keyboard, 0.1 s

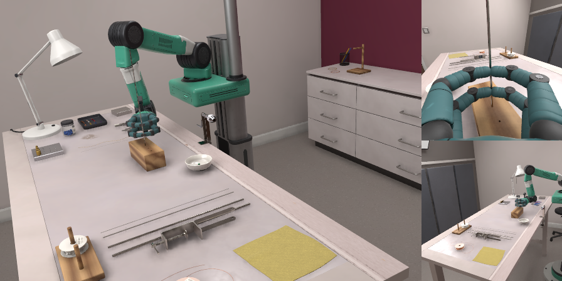R -282 450 1353, 10 -1 -99, -99 0 -10, 0, tips 18 -8 130, 18 6 131, -18 6 130, -18 -8 130. Camera 568, -4 35 93, 99 10 0

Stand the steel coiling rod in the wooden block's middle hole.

> f1
